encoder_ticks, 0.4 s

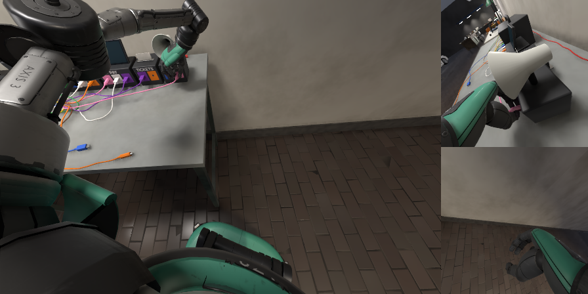R joints 149 84 -83 113 -90 109 -139, 392 -386 360, 1 1 -100, 96 -27 0, 24, tips 15 27 124, 24 66 125, 6 66 125, -10 40 66, -21 39 59. L joints 113 33 -120 52 79 -100 137, 630 423 51, 11 11 -99, 48 -88 -4, 7, tips 12 -41 123, 24 -61 125, 6 -65 125, -10 -41 57, -22 -41 52. Torso joints 175. Base. Head 21 46. Camera 162 28 385, 48 25 -84, 35 -93 -8
3742,3003,1100,3335,1022,3293,465,24,15,27,124,24,66,125,6,66,125,-10,40,66,-21,39,59,3331,2421,684,2642,2944,913,3605,7,12,-41,123,24,-61,125,6,-65,125,-10,-41,57,-22,-41,52,175,0,0,2048,2290,2570

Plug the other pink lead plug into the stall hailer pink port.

3740,2999,1099,3333,1021,3291,467,24,15,27,124,24,66,125,6,67,125,-10,40,66,-21,39,59,3321,2407,686,2609,2942,923,3589,0,22,-72,107,21,-45,119,5,-49,118,-11,-43,55,-22,-42,51,175,0,0,2048,2289,2570
